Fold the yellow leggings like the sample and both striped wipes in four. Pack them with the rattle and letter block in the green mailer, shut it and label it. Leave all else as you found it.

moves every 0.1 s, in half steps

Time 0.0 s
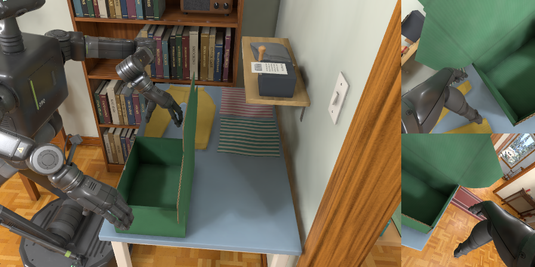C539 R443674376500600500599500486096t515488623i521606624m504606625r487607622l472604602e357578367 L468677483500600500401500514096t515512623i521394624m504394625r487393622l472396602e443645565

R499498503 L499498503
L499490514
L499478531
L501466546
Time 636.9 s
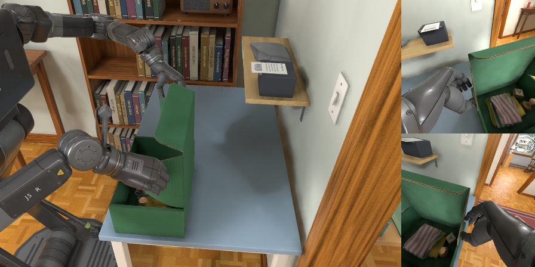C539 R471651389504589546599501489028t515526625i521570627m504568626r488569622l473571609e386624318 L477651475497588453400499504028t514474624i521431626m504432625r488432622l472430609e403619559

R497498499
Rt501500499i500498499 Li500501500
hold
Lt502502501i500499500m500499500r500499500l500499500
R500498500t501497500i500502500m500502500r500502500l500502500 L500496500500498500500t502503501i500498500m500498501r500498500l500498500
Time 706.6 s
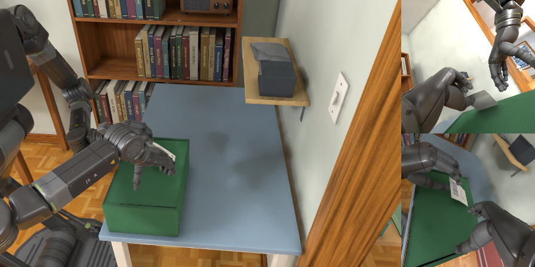C539 R466673410489599497563509577090t515495624i521599625m504600626r487600622l472599605e405628335 L460668441590543491456589489016t515469625i521437625m504438625r487437621l473435609e382669518

R501498513 L494508501501500513500
R501498513 L494508501502500515500
R501500513 L492510502502500515500
R500502516 L494512501501500513500
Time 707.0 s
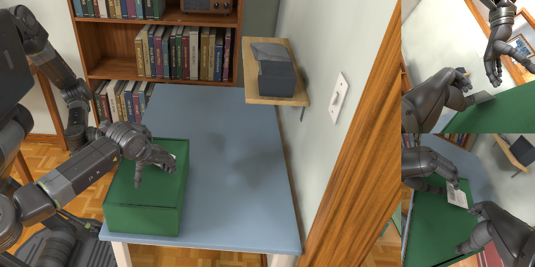C539 R466674413490599497563509577090t515495624i521599625m504600626r487600622l472599605e406628336 L458671441584553492446584490016t515469624i521437625m504438625r487437621l473435609e380670518

R500504532e514500517 L495512503500500512500
R502506547 L497512502500500512500
R503508558 L497512502501500511500
R502510556 L498512501500500509500
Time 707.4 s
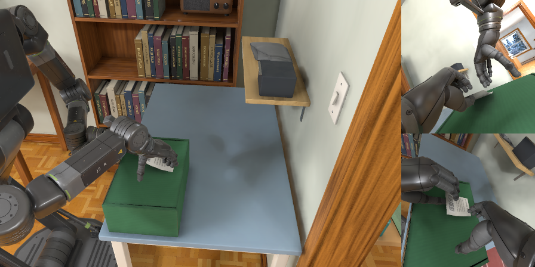C539 R467675420489599497563509577090t515495624i521599625m504600626r487600622l472599605e410629342 L458674441580559492441580490016t515469624i521437625m504438625r487437621l473435609e379670518

R502512545 L498512501500500509500t500500501
R501514530 L498512501501500506500e505498501
R500516521 L498512501501500506500
R500516516 L500512500500500504500
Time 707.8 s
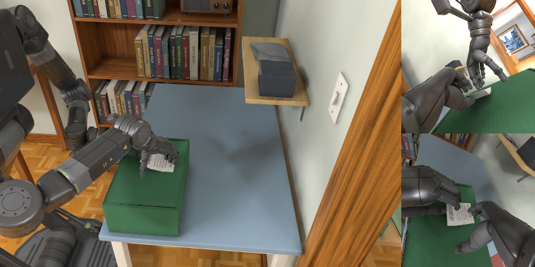C539 R468679428489599497563509577090t515495624i521599625m504600626r487600622l472599605e412631347 L458677441577563492436576490016t515469625i521437625m504438625r487437621l473435609e380670518

R497512511
R499510505
R498508501
R500506500
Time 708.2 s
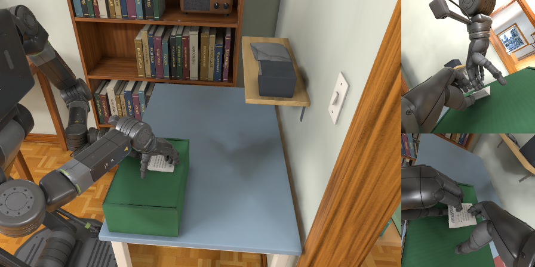C539 R468681429489599497563509577090t515495624i521599625m504600626r487600622l472599605e412632348 L458678441577564492436576490016t515469625i521437625m504438625r487437621l473435609e380670518

hold
Lt500500499
hold
R497498499
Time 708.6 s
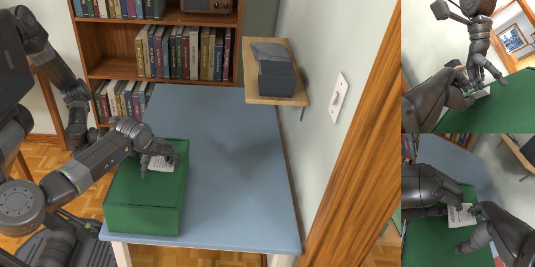C539 R468681429489599497563509577090t515495624i521599625m504600626r487600622l472599605e412632348 L458678441577564492436576490016t515469624i521437625m504438625r487437621l473435609e380670518

hold
hold
R498500501
R498502501
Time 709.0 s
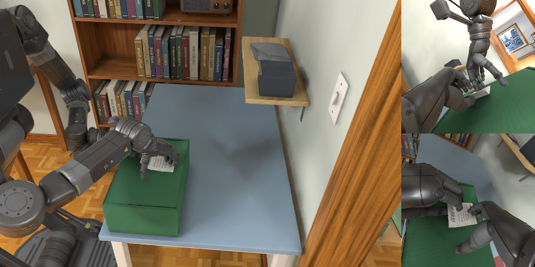C539 R467682429490599497563509577090t515495624i521599625m504600626r487600622l472599605e412633348 L458678441577564492436576490016t515469624i521437625m504438625r487437621l473435609e380670518

R498502501
R498502501
R498504501
R498504501 Lt500499500
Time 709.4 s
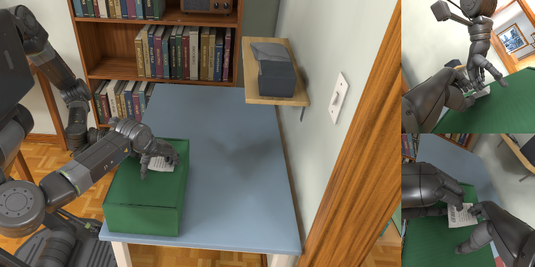C539 R468682429490599497563509577090t515495624i521599625m504599625r487600622l472599605e412633348 L458678441577564492436576490016t515469624i521437625m504438625r487437621l473435609e380670518

Lt500499501
hold
hold
hold
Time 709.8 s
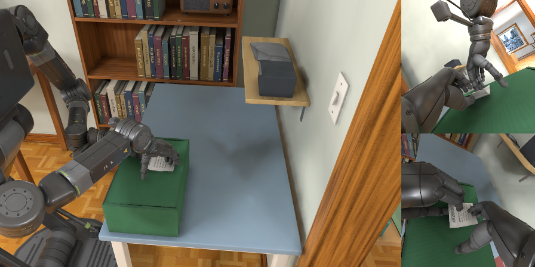C539 R468682429490599497563508577089t515495624i521599625m504599625r487600622l472599605e412633348 L458678441577564492436576490015t515468625i521437625m504438625r487437621l473435609e380670518

Lt500501500
R497504499
hold
R499506498
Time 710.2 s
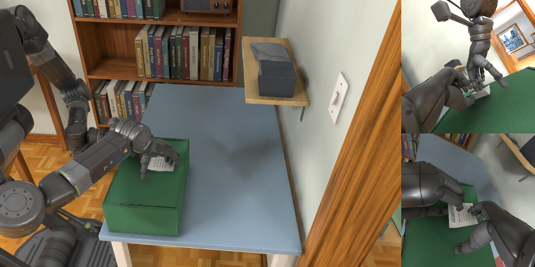C539 R468682429490600498563508577089t515495624i521599625m504599625r487600622l472599605e412633348 L458678441577564492436576490016t515469625i521437625m504438625r487437621l473435609e380670518

R499508498
Rm499502500 Lt501500499
hold
hold
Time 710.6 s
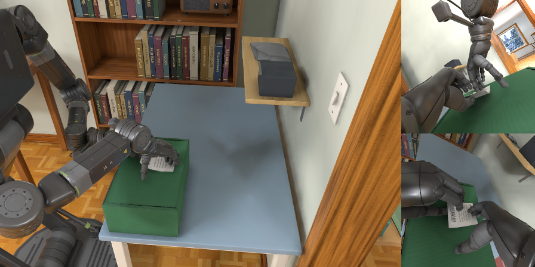C539 R468682429491600498563508577089t515495624i521599625m504599625r487600622l472599605e412633348 L458678441577564492436576490016t515469624i521437625m504438625r487437621l473435609e380670518

hold
hold
L498500501
Rm499503501 L496500500
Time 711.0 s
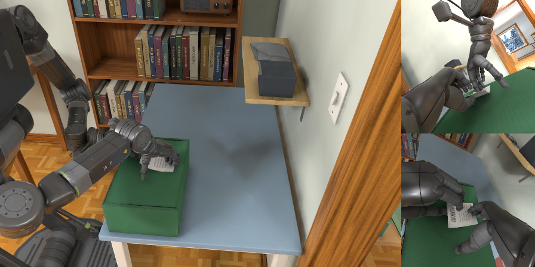C539 R468682429491600498563508577089t515495624i521599625m504599625r487600622l472599605e411633348 L457678441577564492436576490016t515469624i521437625m504438625r487437621l473435609e380670518

L494502501
L494502501t500500501
L494500501
L491500500
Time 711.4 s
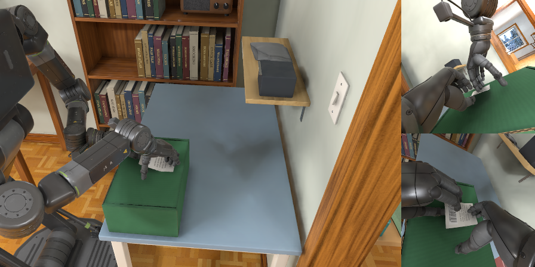C539 R468682429491600498563507577089t515495624i521599625m504598625r487600622l472599605e411633348 L456678441577564492436576490016t515469625i521437625m504438625r487437621l473435609e379670518

Rm499504501 L491500500
L491500500
hold
hold
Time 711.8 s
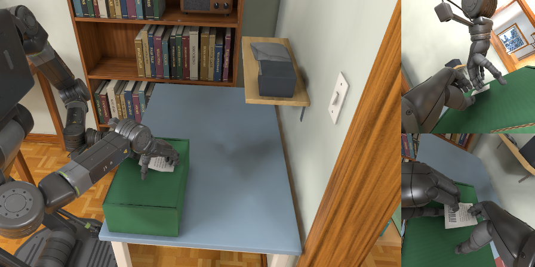C539 R468682429491600498563507577089t515495624i521599625m504598626r487600622l472599605e411633348 L455679441577564492436576490016t515469625i521437625m504438625r487437621l473435609e378670518

Rm499505500
hold
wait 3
L503500501
L503502501
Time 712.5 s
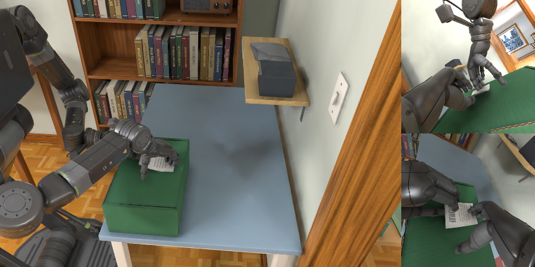C539 R468682429491600498563507577090t515495624i521599625m504599625r487600622l472599605e411633348 L455679441577564492436576490016t515469625i521437625m504438625r487437621l473435609e378670518

Rm499505500
hold
hold
L496498500
L489498501
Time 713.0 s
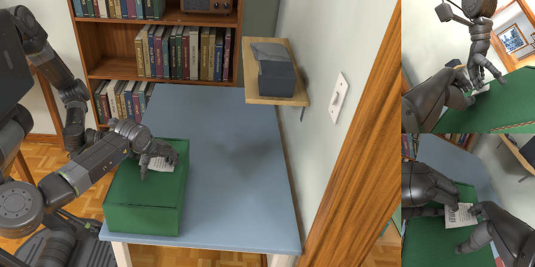C539 R468682429491600498563507577090t515495624i521599625m504599625r487600622l472599605e411633348 L455679441577564492436576490016t515469625i521437625m504438625r487437621l473435609e378670518

L485500502
L483500503
L483500503
Rm500505500 L485498502
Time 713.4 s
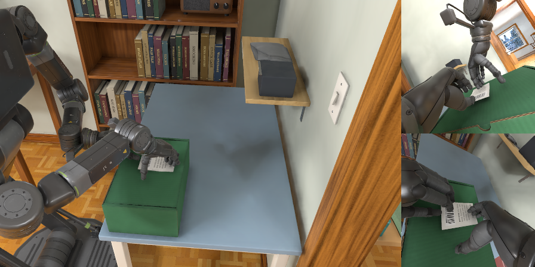C539 R467682429491600498563507577090t515495624i521599625m504599625r487600622l472599605e411633348 L452679441577564492436576490016t515469625i521437625m504438625r487437621l473435609e376671519

L485500502
L485500502
L486500503
L486498503
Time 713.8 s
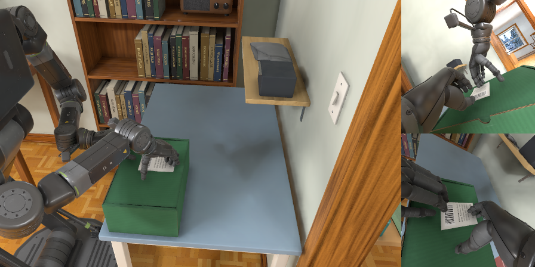C539 R468682429491600498563507577090t515495624i521599625m504599625r487600622l472599605e411633348 L449679441577564492436576490016t515469625i521437625m504438625r487437621l473435609e374671519

hold
hold
L500500500
hold
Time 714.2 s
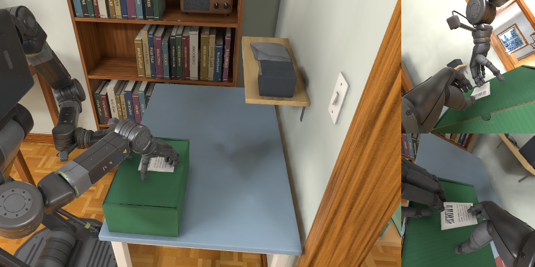C539 R468682429491600498563507577090t515495624i521599625m504599625r487600622l472599605e411633348 L447679442577564492436576490016t515469625i521437625m504438625r487437621l473435609e373671520

hold
Rm499504500
L502498503501502502500t500502499i500499500m500498500r500498500l500498500
L499488510502508503500
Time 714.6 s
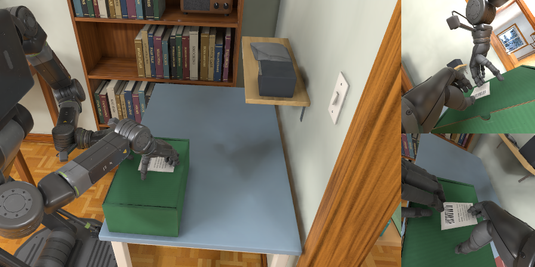C539 R468682429491600498563507577090t515495624i521599625m504599625r487600622l472599605e411633348 L447679442576564492436576491017t515469625i521437625m504437625r487437621l473435609e373671520

L498478520504516502500i500498500m500498500r500498500l500498500e514480549
L494472526504520502500t500502500i500498500m500498500r500498500l500498500
Rm499504501 L495472528505522504500t500503500i500496500m500497500r500497500l500497500
L494470526503522505500
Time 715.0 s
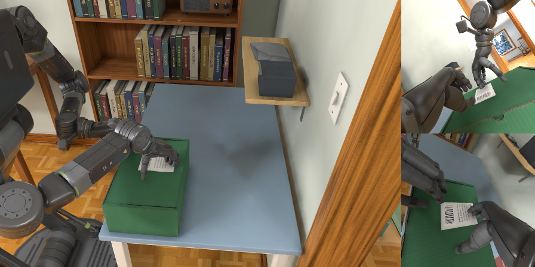C539 R468682429491600498563507577090t515495624i521599625m504599625r487600622l472599605e411633348 L446674446574566485433575501022t515472624i521435625m504435625r487434621l473432609e375666531

L497470527503520505500t500503500i500497500m500497500r500497500l500497500
L499472535503516505500t500506500i500495500m500494500r500494500l500494500
L503476542501512506500t500503500i500497500m500497500r500497500l500497500
R500500500 L506478547500508507500t500508500i500493500m500493500r500493500l500493500
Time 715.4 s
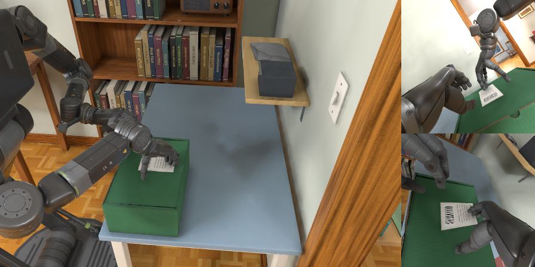C539 R468682429491600498563507577090t515495624i521599625m504599626r487600622l472599605e411633348 L445669452569569478431572510032t515477624i521429625m504429625r487429621l472427609e377659543

R500492500 L507476549500506507500t500503500i500497500m500497500r500497500l500497500e508450558
R500486500m500504500 L504476548501506506500t500508500i500493500m500493500r500493500l500493500
R497480499m500500499 L503474546501508506500t500503500i500498500m500498500r500498500l500498500
R487484501m501497499 L503476546500508509500t500507500i500493500m500493500r500493500l500493500
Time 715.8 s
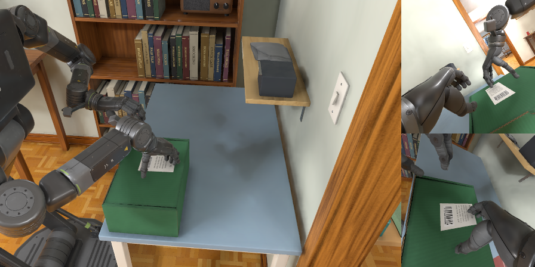C539 R468681429490599497563509577092t515495624i521599625m503603626r487600622l472599605e412632348 L446665460565572475429569513044t515483624i521424625m504424625r487423621l472421609e378648554

R475490500 L503476546500506509500t500502500i500498500m500498500r500498500l500498500
R468498500m500498500 L507482544501506506500t500507500i500493500m500493500r500493500l500493500
R466498501 L509488541500504504500t500502500i500498500m500498500r500498500l500498500
R466498501m500499500 L512492537500504504500t500507500i500493500m500493500r500493500l500494500
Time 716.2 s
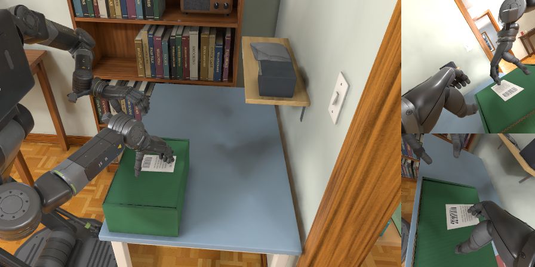C539 R462679429490599497563509577090t515495624i521599625m504600625r487600622l472599605e411633346 L448662470559575472426565517057t515489624i521417625m504417625r487417622l472414609e377637563

R470500501 L513492539502504503500t500502500i500499500m500498500r500498500l500499500
R479502500 L513494539503504505500t500507500i500494500m500494500r500494500l501498500
R491506500 L513494539501504506500t500502500i500499500m500499500r500499500
R499508498 L513492539500504504500t500506500i500493500m500494500r500494500l500494498
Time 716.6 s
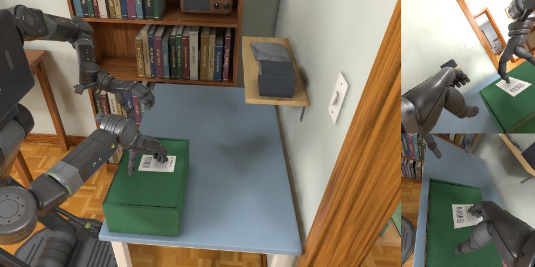C539 R458680430490599497563509577090t515495624i521599625m504600625r487600622l472599605e409634345 L450661478556578471424562519067t515494624i521413625m504412625r487412622l473411609e375626569

R501508497 L513492539502504503500t500502500i500498500m500498500r500498500l500497499
R499508498 L513492539502504503500t500507500i500493500m500493500r500493500l500494498
R497506499 L513494534500504504500t500511500i500490500m500490500r500490500l500492496
R497504499 L507494521t500515499i500486499m500485500r500486500l500491496
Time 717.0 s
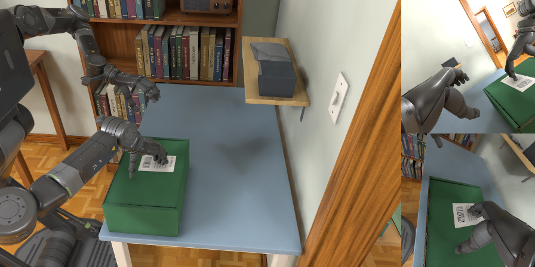C539 R458682430490599497563509577090t515495624i521599625m504600625r487600622l472599605e409635345 L453660486553579470423560522083t515502624i521404625m504405625r487404622l473405607e372617573

L502496508501500502500r500492500
Lr500494500l499493496
hold
hold
hold
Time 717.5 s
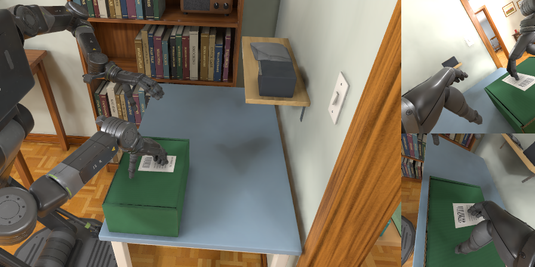C539 R458682430490599497563509577090t515495624i521599625m504600625r487600622l472599605e409635345 L453659487552580470422559522096t515512623i521395624m504394625r487393622l473399604e372615574

hold
L497498495
R498498497
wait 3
R499500498
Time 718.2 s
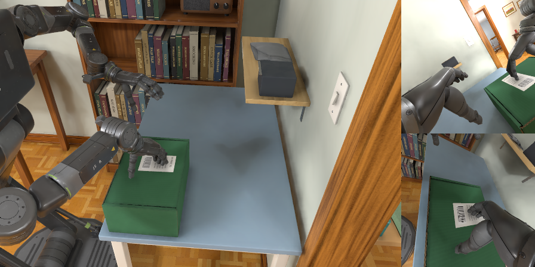C539 R458682430490599497563509577090t515495624i521599625m504600625r487600622l472599605e408635345 L453659487552580470422559522096t515512623i521395624m504394625r487393622l473399604e372616574

R499502498
R499504498
R499504498
hold
hold
